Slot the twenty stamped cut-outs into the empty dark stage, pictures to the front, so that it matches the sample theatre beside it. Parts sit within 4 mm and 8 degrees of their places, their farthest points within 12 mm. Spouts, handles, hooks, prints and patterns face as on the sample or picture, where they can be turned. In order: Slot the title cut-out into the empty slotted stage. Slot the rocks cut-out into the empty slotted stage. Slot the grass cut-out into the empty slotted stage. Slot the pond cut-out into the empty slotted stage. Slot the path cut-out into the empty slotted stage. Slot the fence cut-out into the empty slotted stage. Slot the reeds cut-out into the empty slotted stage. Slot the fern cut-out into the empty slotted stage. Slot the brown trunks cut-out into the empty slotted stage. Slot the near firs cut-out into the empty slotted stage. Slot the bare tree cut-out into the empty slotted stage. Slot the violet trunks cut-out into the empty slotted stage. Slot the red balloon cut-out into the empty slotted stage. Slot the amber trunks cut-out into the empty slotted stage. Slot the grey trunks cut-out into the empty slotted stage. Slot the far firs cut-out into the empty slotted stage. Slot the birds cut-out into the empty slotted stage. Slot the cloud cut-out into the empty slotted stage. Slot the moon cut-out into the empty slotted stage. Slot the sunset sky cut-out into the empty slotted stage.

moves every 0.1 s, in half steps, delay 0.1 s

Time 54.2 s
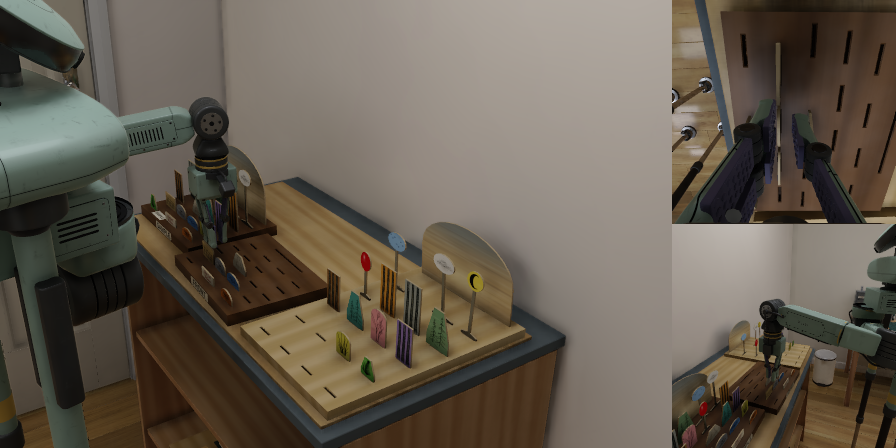C524 R446669600500600500586500551014e362621569

R571494413498498499500
R570496412
R568496414498498499500
R571496413
R571498413
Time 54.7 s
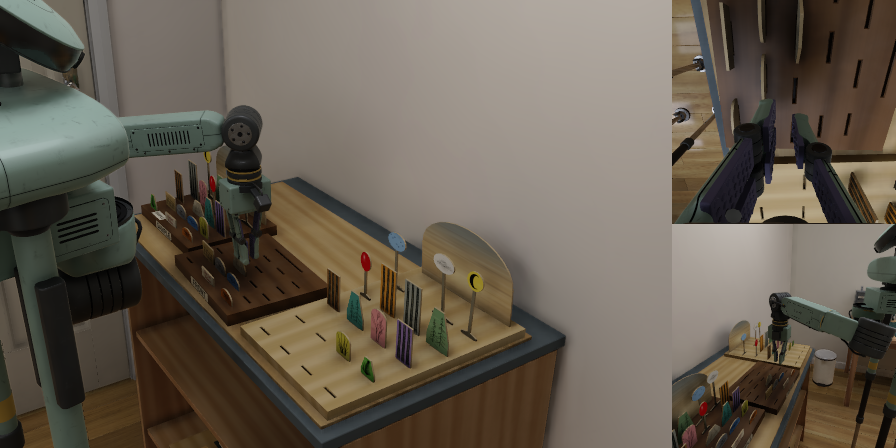C524 R465667577500600500585500553014e375616576

R570496415500498500500
R570496415
R570496412
R570496415498498499510
R570496415
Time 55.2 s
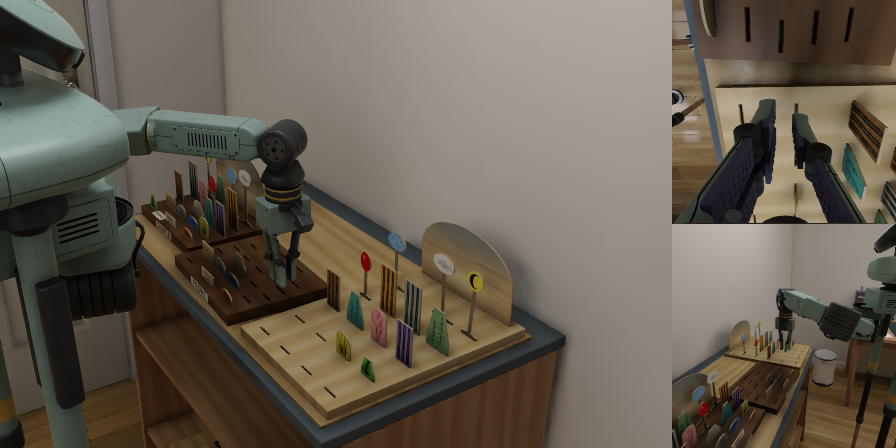C524 R484666554499600501584500554015e398608581

R569496417
R568496414498498499500e609496503
R568498414e612514502
R564508423e602512495
R552516439e583502488
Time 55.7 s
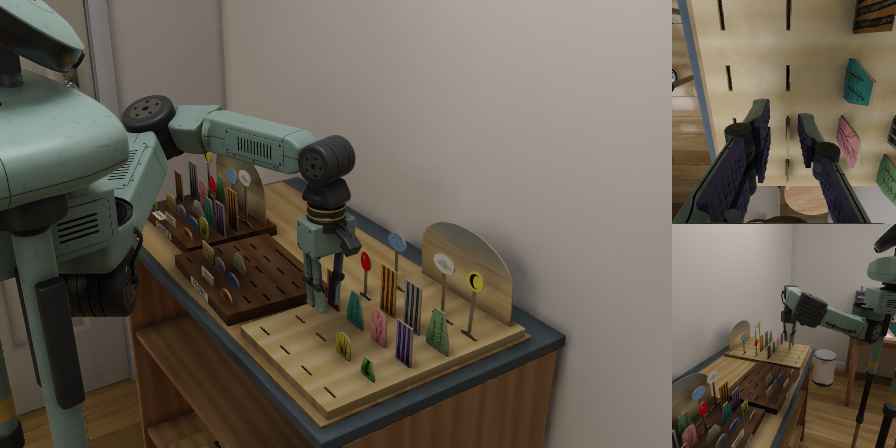C524 R502666531499600500584500555024e427607581

R532524461
R515526481
R505518494
hold
hold
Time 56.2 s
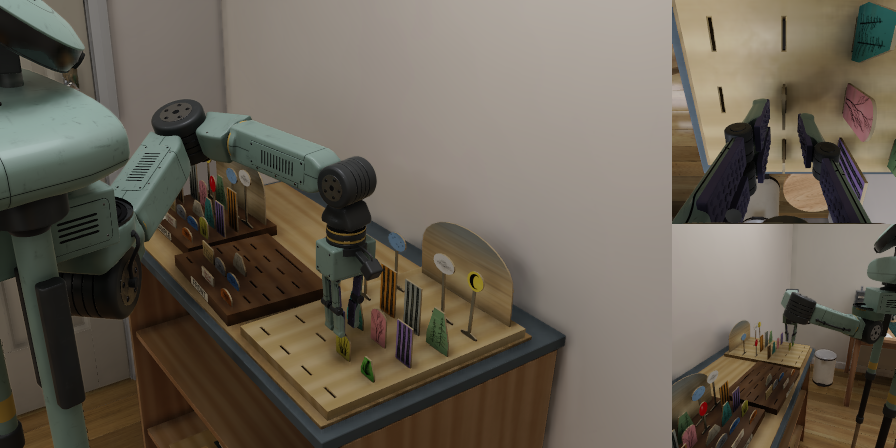C524 R507671526500600500584500555024e435608580

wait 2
R500524500
R500544500
R500544500
R500528500500498500476
R500516500
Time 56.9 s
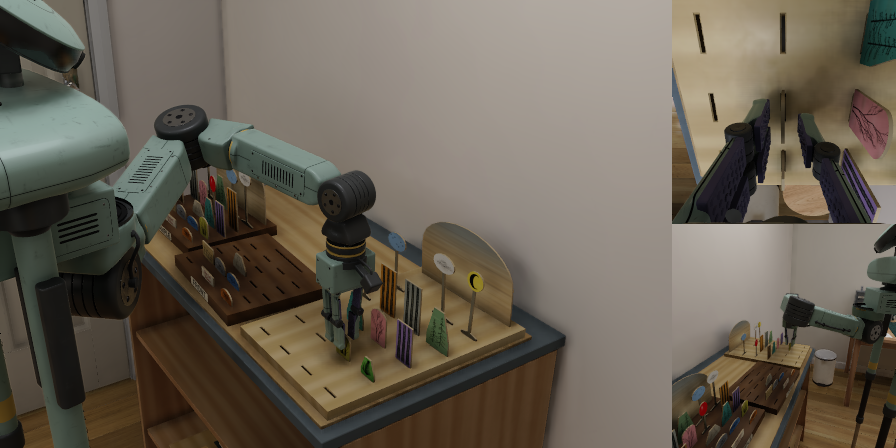C524 R507678526500600500584500555024e436611581

hold
R500502500
hold
hold
R500496500
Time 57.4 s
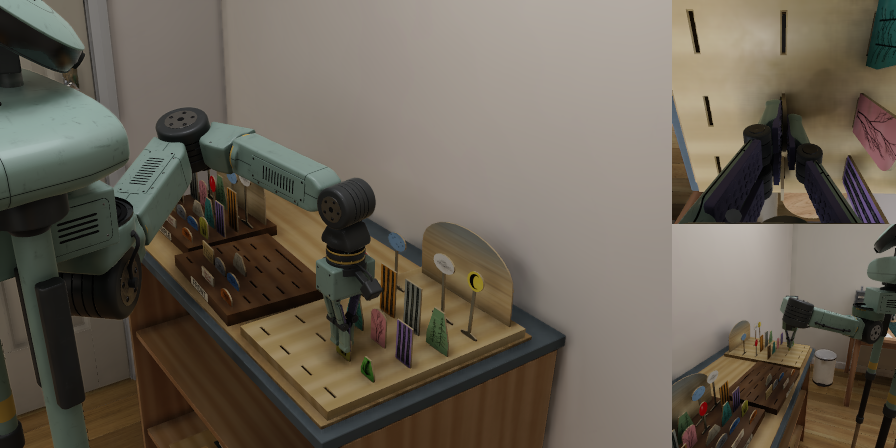C524 R507680526500600500583500556003e436612581

R500480500
R500466500
R500474500
hold
R499500502
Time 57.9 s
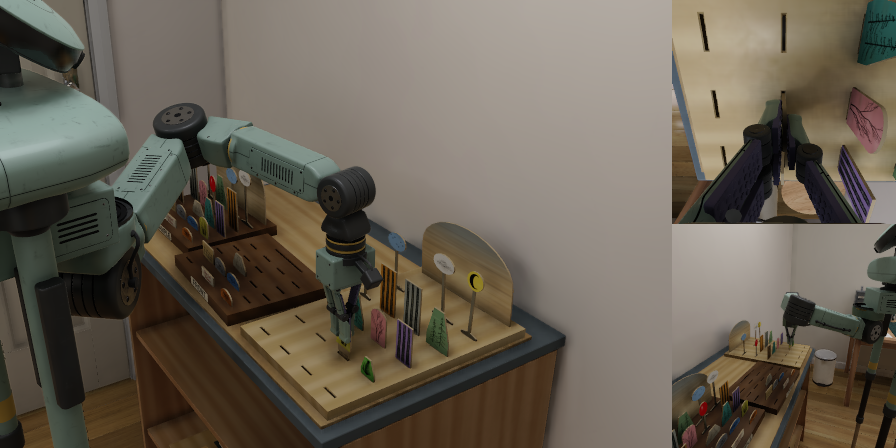C524 R507675526500600500583500556003e435610581

hold
R499498502
R492490507
R484482518500502500500
R465482536
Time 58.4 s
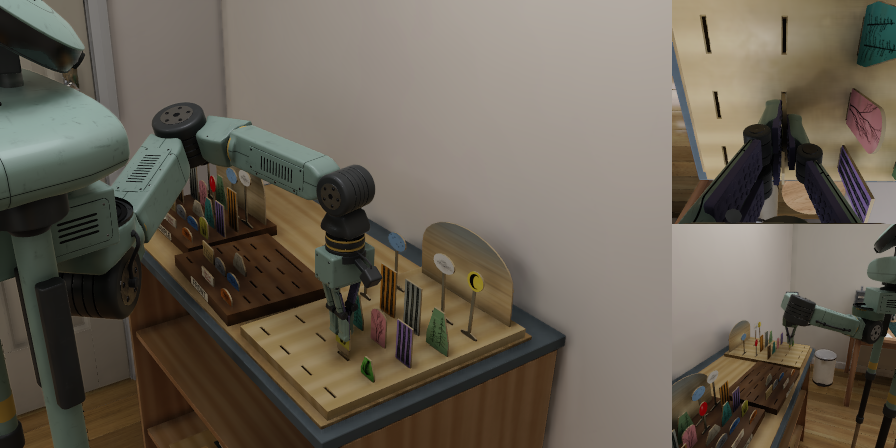C524 R506673527500600500583500555003e432609581

R446490554500502500500
R432492566
R429492569500502500500
R429492569
R429494569500502503500
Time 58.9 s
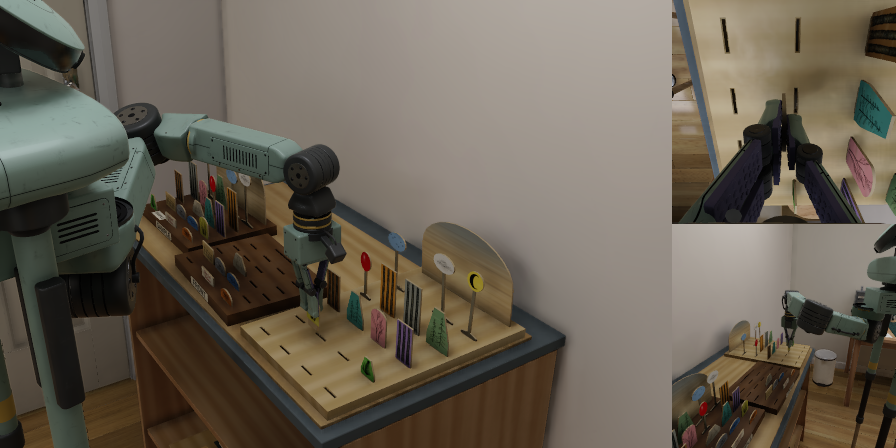C524 R490670542501600500584499554003e406612584

R428492571500504503500
R427492573
R427494573502502501500
R431498568502502501500
R438506561
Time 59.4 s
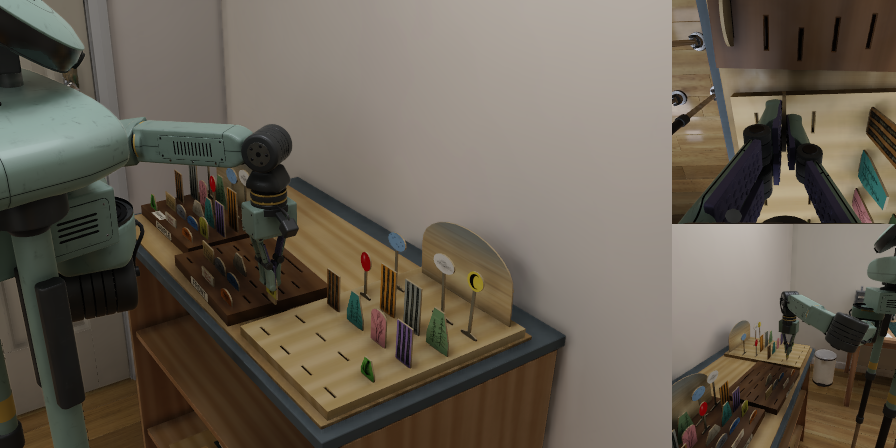C524 R470668561500600500586500552003e380618578

R451516548
R470522530502502501500
R486524515
R496516505
hold
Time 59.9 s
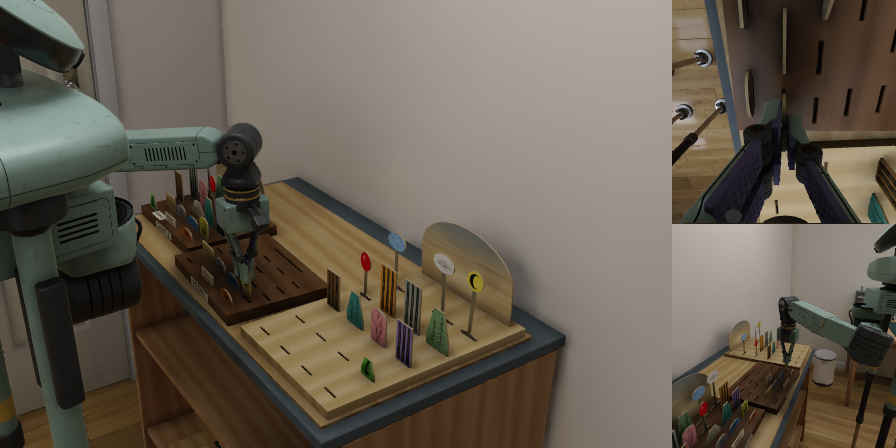C524 R461673570500600500586500551003e371623575

hold
hold
R500506500
R500510500
R500512500
R500510500
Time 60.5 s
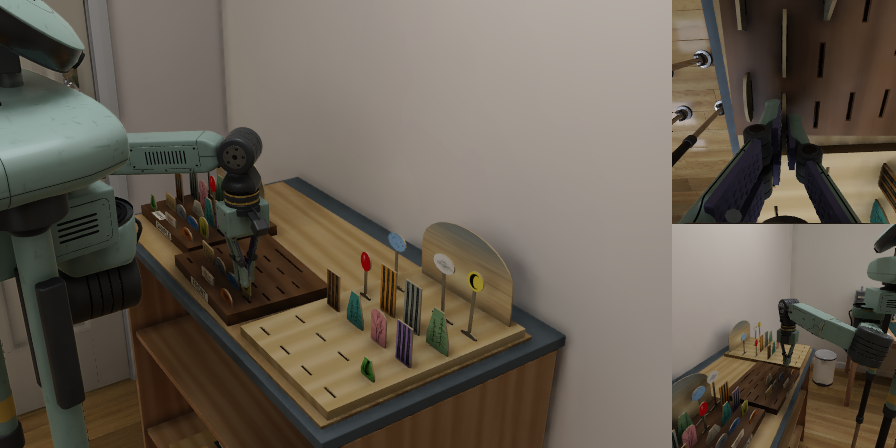C524 R461675570500600500586500551003e371623575

R501512498
R501512498
R500512500
R500510500
R500508500
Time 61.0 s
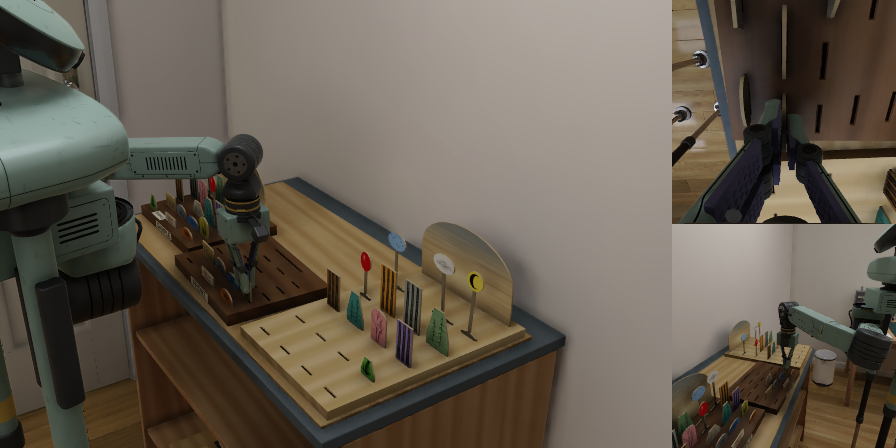C524 R461678570500600500586500551003e371625575

hold
hold
R500502500500500500510
R500502500500500500508
hold
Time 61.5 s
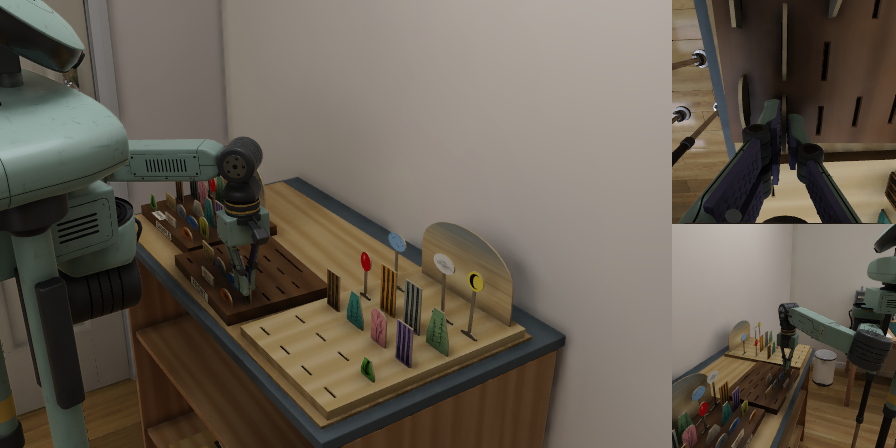C524 R461679570500600500586500551011e371625575

hold
hold
hold
hold
R500482500
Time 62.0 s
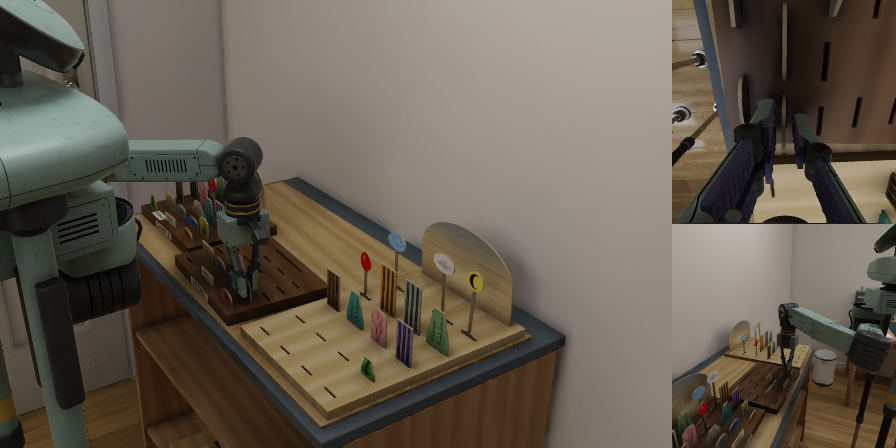C524 R461679570500600500586500551014e371625575

R502464501
R504450498
R511448489
R532460464
R556478440500498500500
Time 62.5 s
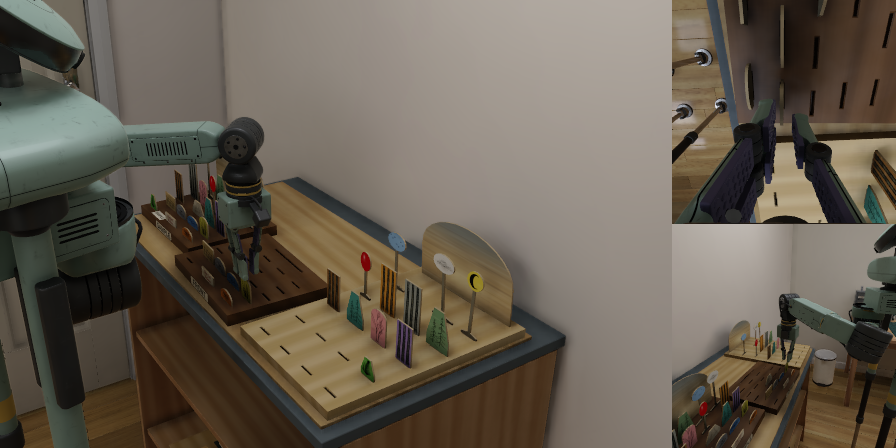C524 R464667567500600500586500551014e375618576

R569494427
R574500420500498500500
R573502417497498500500
R574502416498498499500
R576502417498498499500
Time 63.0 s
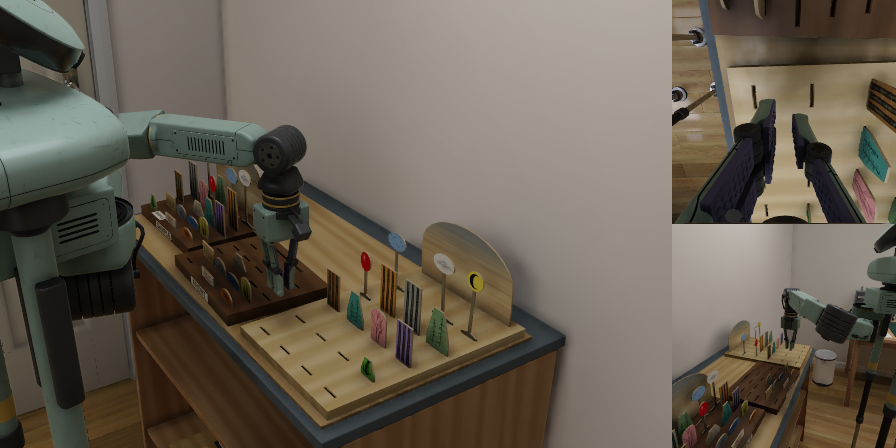C524 R484666546500600500585500552014e402610582

R574502420500498500510
R576502420498498499500
R575502419498498499500
R578502418500498497500e619506483
R575504421501498498500e617524481
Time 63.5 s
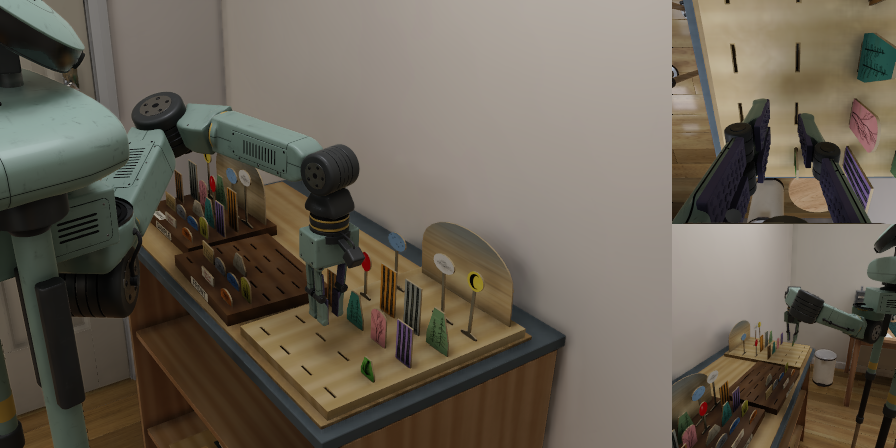C524 R504667524500600500584500554024e433606580

R567514428498498499500e604522476
R555522441498498499500e581512474
R534528463
R516528482
R505516496
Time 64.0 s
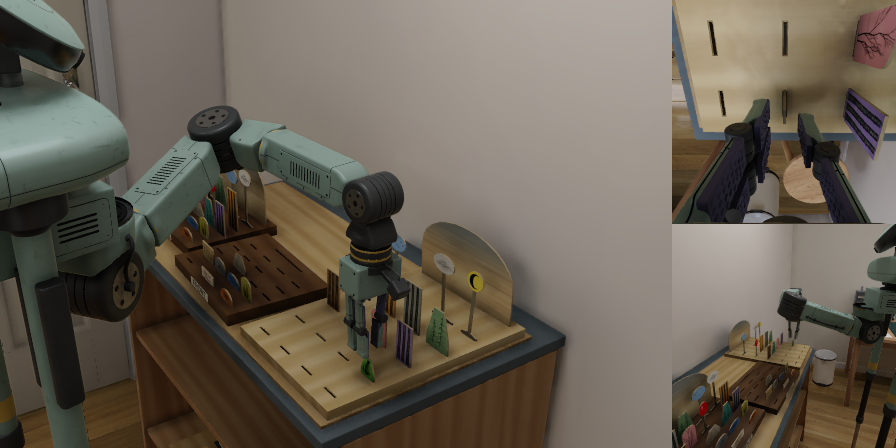C524 R516673511499600500583500555024e452610575

hold
R500500500
hold
R500504500
R500524500
R500544500
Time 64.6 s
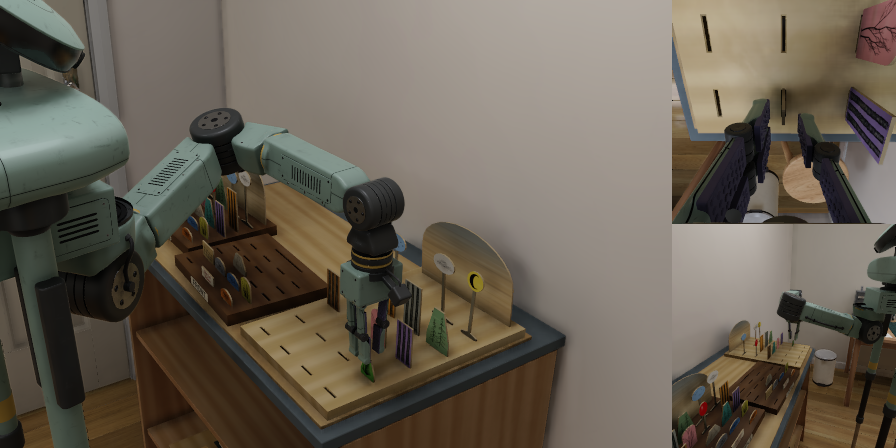C524 R517675511500600500583500555024e453611575

R500540500
R500528500500500500476
R500514500
R500508500
hold
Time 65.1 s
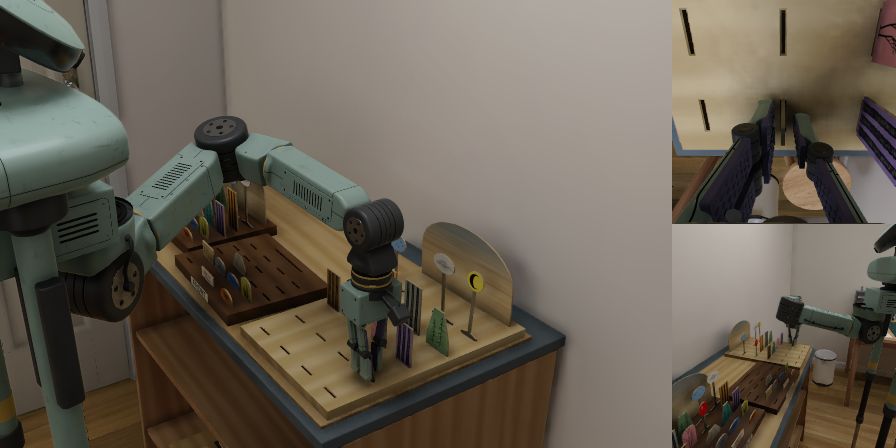C524 R517682511500600500583500555008e454614575

hold
hold
R500496500
R500480500
R499466502
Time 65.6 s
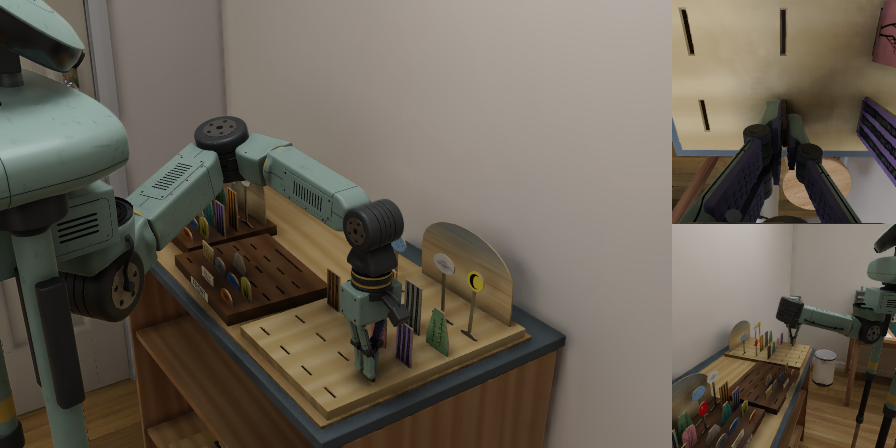C524 R517681511500600500584500555003e453613575

R499474502
R500490500
hold
hold
R498484503
R493464510
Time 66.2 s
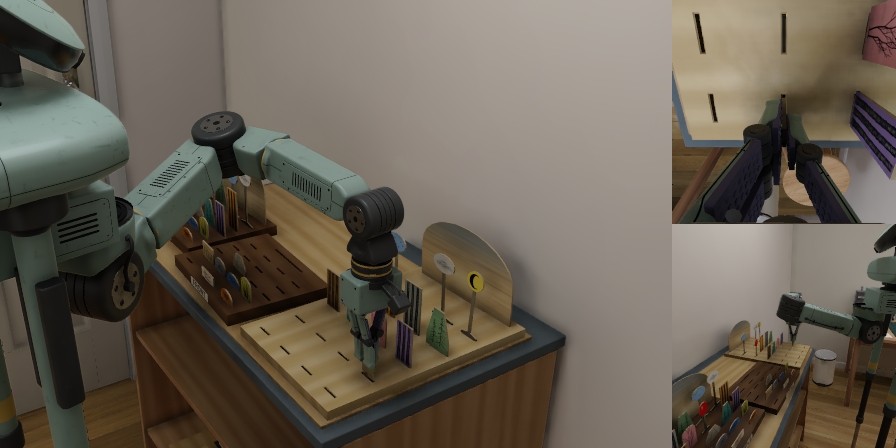C524 R516677511500600500584500555003e452611575

R477446527
R459442544
R443452565
R433470575
R427482583502502501500
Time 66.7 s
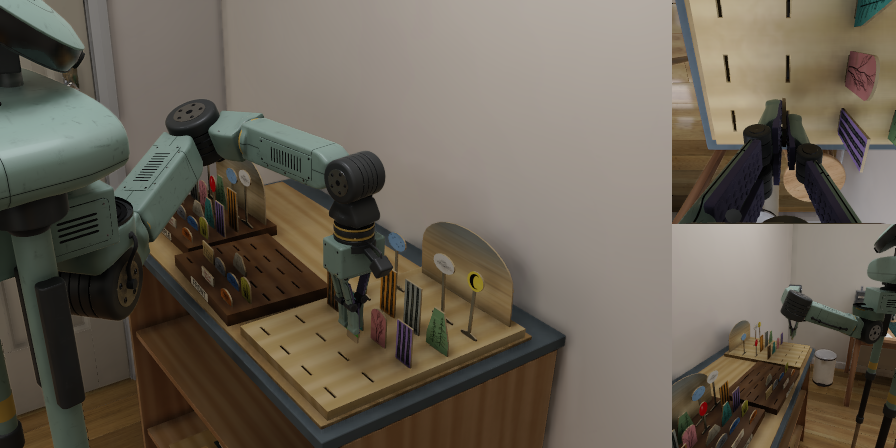C524 R506664522501600500583500555003e433608581

R427490583
R426496584500502503500
R427500583
R427502583
R427502583
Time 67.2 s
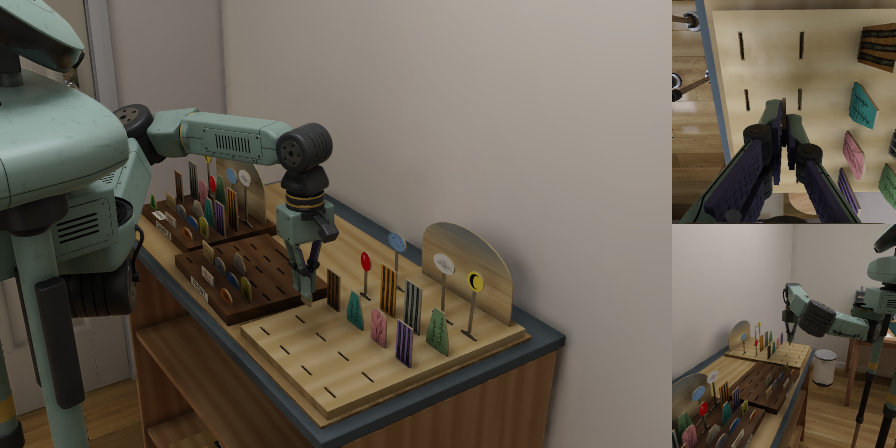C524 R487662544500600500584500554003e403614584

R427502583500502500500e393518481
R427502583e393498469
R427500583
R427500583502502501500e414496462
R428500584e420486456
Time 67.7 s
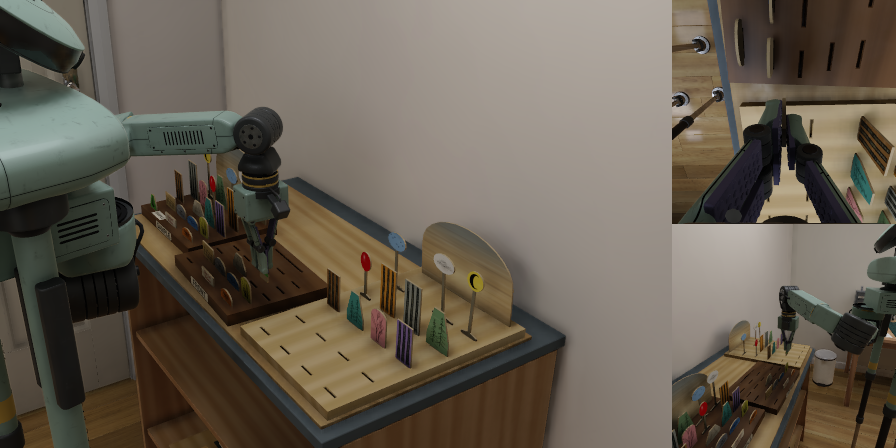C524 R466662566501600499585500553003e375617576

R426500584e429496458
R427500583e440510464
R427502583502502501500e448490460
R427502583e452488461
R427504583e462504471
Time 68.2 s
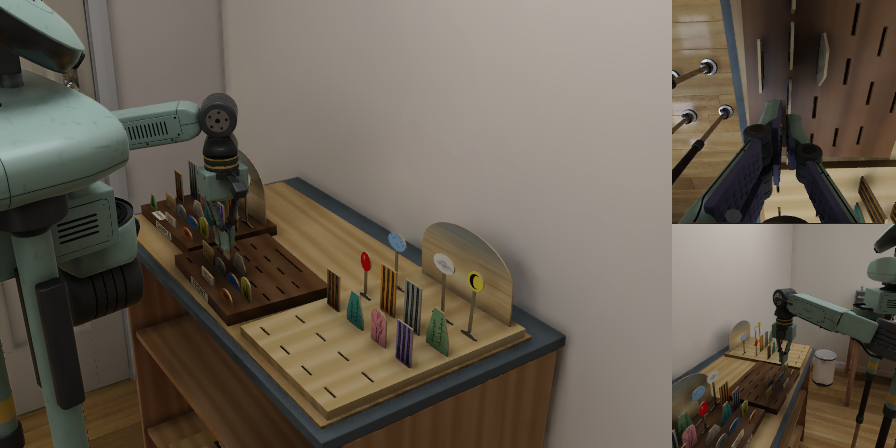C524 R449663586500600499586500552003e361616567

R427516583e469520479
R432528579
R444540563502502501500
R458550548
R478548529
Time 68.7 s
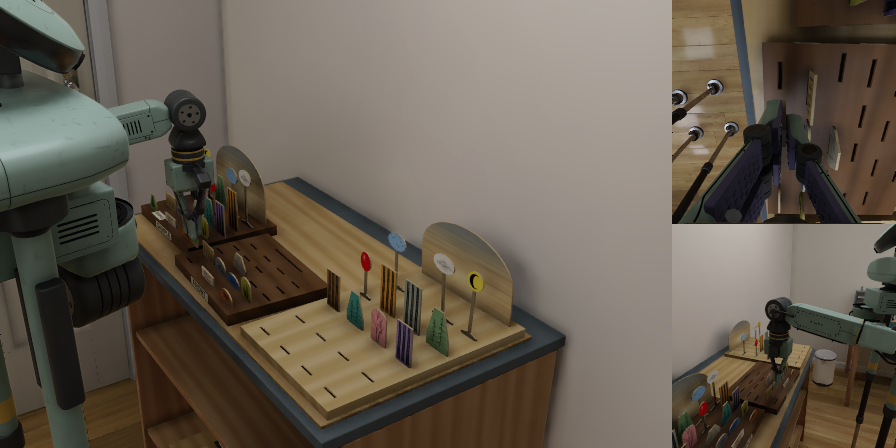C524 R429669608500600500586500551003e353622561

R490538513
R498520503
hold
hold
hold
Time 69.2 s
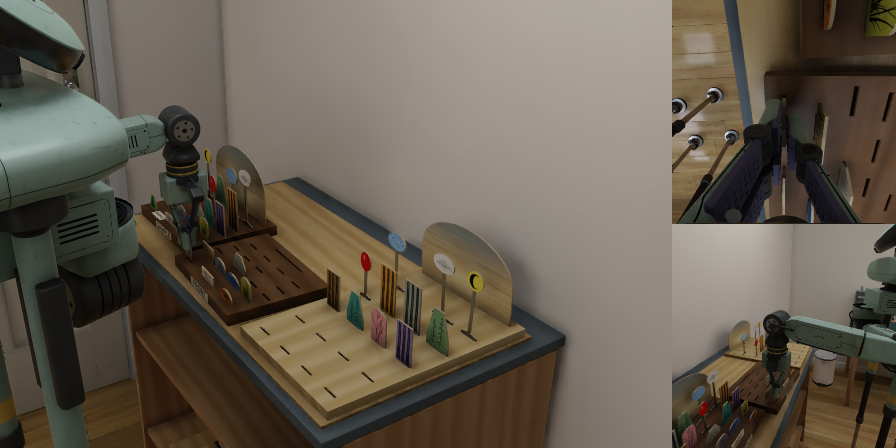C524 R427676611500600500586500551003e352625561

R501502498
R501508498
R501512498
R500512500
R500510500
R500510500
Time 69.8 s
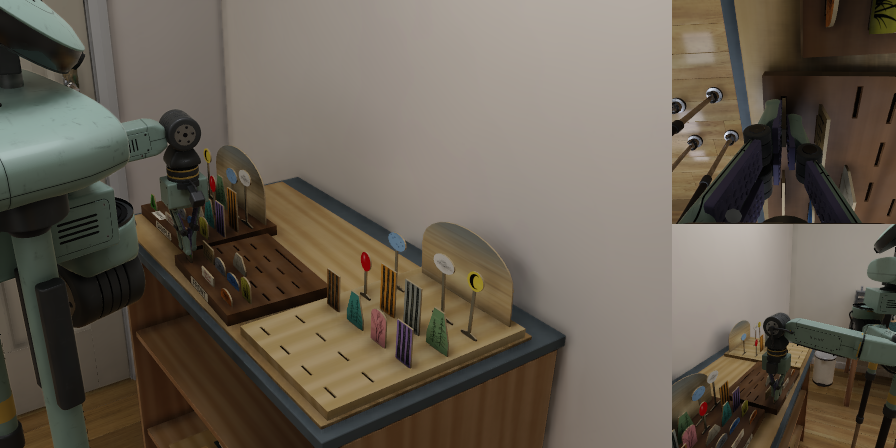C524 R427678611500600500586500551003e352626561

R500512500
R500512500
R500510500
hold
R500502500
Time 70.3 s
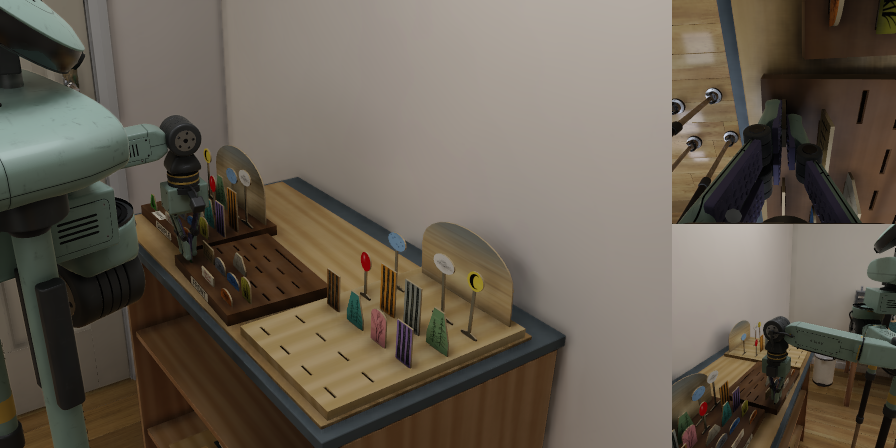C524 R427681611500600500586500551003e352627561

hold
hold
R500500500500500500510
R500500500500500500508
hold
